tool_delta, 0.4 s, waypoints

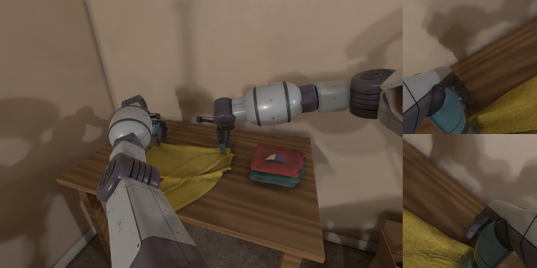R 79 520 829, 0 100 0, 27 0 96, 36, tips 21 30 153, 30 87 155, 6 86 155. L -238 519 920, 1 100 0, -27 0 -96, 37, tips 21 -29 153, 30 -86 155, 6 -86 154. Base. Camera 551, -3 48 88, 100 5 0

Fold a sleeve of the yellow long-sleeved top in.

R500505500500500500501t500499501i500501500m500501500 L500495501499499500499t500500500i500500500m500500500 B500500500
